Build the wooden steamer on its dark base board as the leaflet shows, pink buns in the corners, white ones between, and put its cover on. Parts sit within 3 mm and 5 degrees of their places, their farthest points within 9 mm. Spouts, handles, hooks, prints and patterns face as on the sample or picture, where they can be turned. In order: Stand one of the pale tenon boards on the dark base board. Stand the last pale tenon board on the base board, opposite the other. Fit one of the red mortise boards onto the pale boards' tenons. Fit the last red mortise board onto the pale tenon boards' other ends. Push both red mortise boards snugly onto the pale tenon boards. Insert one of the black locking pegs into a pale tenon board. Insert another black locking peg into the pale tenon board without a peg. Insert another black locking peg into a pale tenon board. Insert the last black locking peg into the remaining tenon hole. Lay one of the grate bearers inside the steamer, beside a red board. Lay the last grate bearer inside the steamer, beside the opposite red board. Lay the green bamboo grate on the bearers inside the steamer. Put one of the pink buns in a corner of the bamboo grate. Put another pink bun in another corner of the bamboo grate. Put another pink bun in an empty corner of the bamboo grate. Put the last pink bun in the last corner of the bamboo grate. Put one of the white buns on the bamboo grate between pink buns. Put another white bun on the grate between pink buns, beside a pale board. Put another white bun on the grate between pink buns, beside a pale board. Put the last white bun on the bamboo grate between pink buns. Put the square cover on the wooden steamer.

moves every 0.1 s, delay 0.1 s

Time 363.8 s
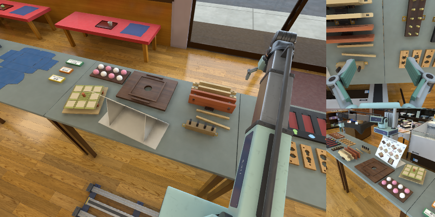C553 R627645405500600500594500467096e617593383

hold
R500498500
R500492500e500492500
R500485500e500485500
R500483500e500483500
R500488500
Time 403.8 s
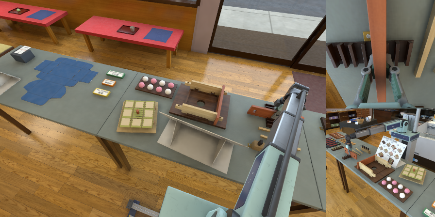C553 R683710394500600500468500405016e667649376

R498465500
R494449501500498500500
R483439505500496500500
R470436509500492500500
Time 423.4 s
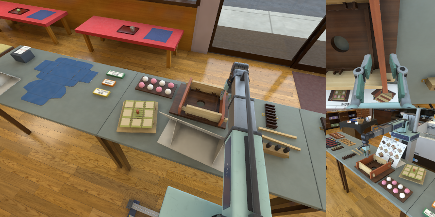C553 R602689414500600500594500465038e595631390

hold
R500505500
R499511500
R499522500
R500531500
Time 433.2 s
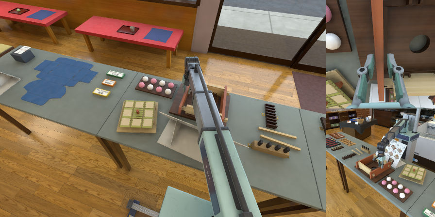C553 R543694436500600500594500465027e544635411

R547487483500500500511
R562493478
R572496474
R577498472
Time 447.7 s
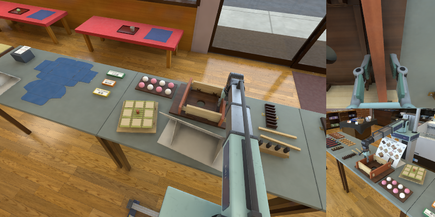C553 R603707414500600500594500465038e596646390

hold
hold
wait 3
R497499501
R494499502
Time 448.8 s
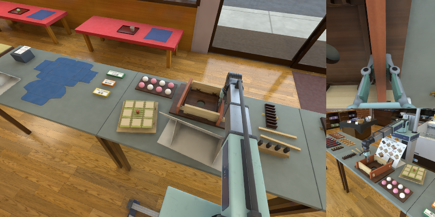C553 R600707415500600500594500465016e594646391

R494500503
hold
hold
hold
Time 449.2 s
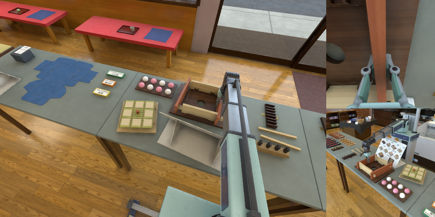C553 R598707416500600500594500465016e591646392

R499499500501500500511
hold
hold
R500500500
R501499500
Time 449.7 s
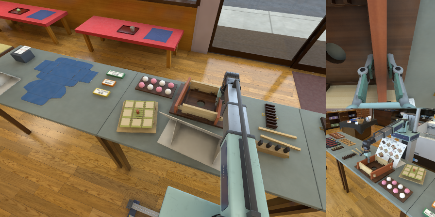C553 R598706416500600500594500465027e591646392

R500494500
R500486500
R500472500
R500461500
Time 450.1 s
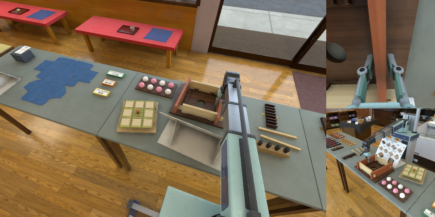C553 R598705416500600501594500465027e591644392

R498459500
R493464502
R479475507499501500500
R463483514499501500511
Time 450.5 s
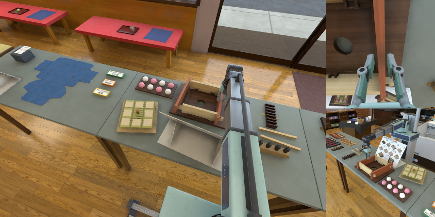C553 R597693416500600501594500465027e591634392

R445490520
R433494525500502500500
R426497527500503500500
R422499528500503500500
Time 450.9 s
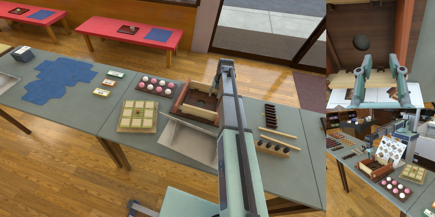C553 R582688421500600500593500464038e578630397

R421500529500503500500
R422501528
R428502526500502501500
R437503523500502501500
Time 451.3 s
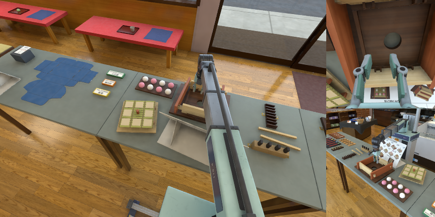C553 R554688432501600500592499461038e551630408

R453504517
R468504512
R483503506
hold
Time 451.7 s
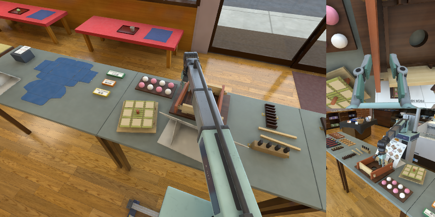C553 R540689437500600499591500459038e541631413

hold
hold
hold
R500505500
R500511500
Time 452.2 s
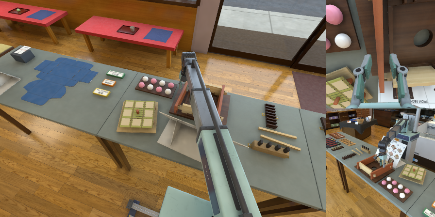C553 R538689438500600500591500459038e540631413

R499522500
R499531501
R500536500
R500536500
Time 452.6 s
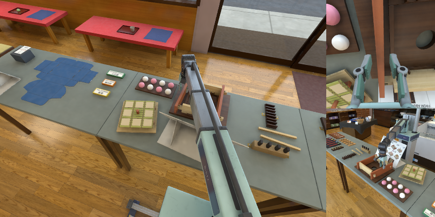C553 R538695438500600500591500459038e539636413

R500529500
R500521500
R500512500
hold
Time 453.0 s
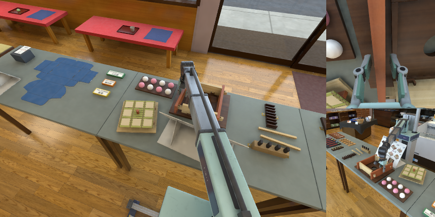C553 R538705438500600500591500459038e539645414

hold
R500500500
R500500500500500500462
hold
hold
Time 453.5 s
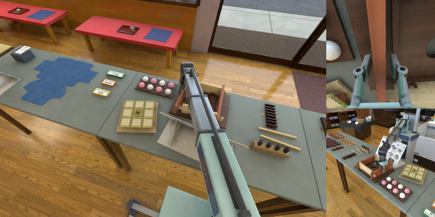C553 R538706438500600500591500459038e539646414

hold
hold
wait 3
R499500501500499500500
R498500501500498500500
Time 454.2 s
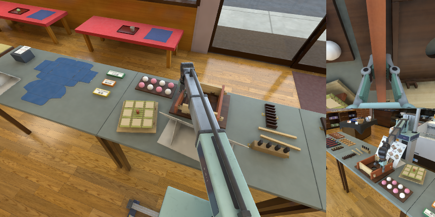C553 R538706438500600500591500459016e539646414

R497500502500497500500
R497500502501497500500
R499500501
R501500500
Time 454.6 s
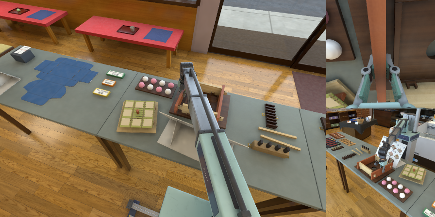C553 R537706439500600500593500462016e539646414

R503500499
R505500499
R505500499
R504500499500499499500
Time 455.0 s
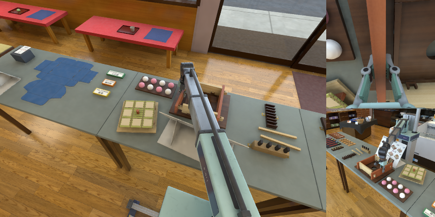C553 R538706438499600500592501462016e539646414

hold
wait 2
R499500500
R497500501500498500500
R496500501500497500500
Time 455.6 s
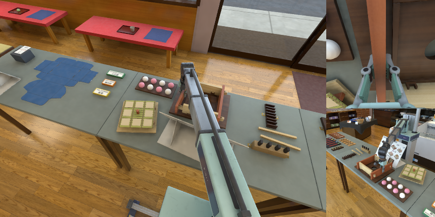C553 R538706438500600500593500462016e540646413

R496500501500497500500
R498500500
R501500499
R503500498
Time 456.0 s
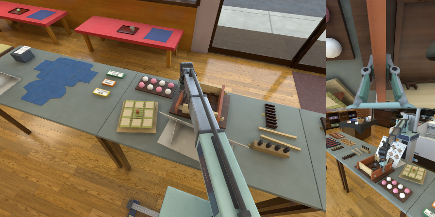C553 R537706438500600500594500465016e539646414

R505500498
R505500498
hold
hold
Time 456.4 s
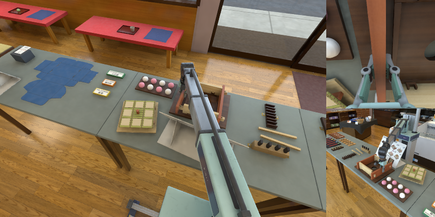C553 R538706438500600500593500464016e540646413

hold
R499499500
R498499501
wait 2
R500499500
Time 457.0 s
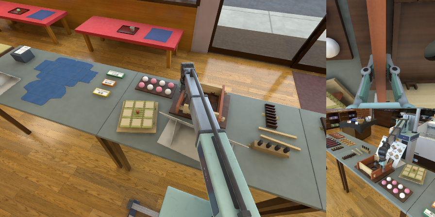C553 R538706438500600500594500465016e540646413

R501499500
R503499499
R504499498
R504499498
hold
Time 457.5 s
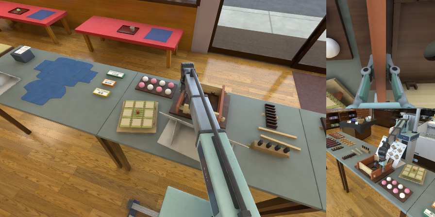C553 R539706438500600500594500465016e540646413

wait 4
R500500499
hold
R500500498
R501499498
hold
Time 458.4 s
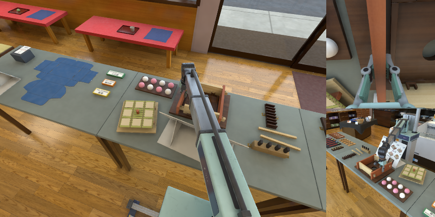C553 R539706437500600500593500464016e541646412

R502499498
hold
hold
R500499500
R498499501
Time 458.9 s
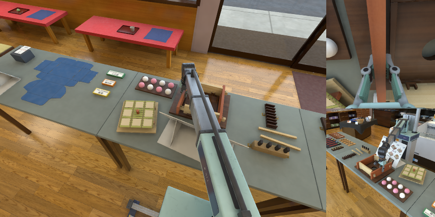C553 R540706437500600500593500464016e541646412

R496499502
R495500502
R495500502
R495499502
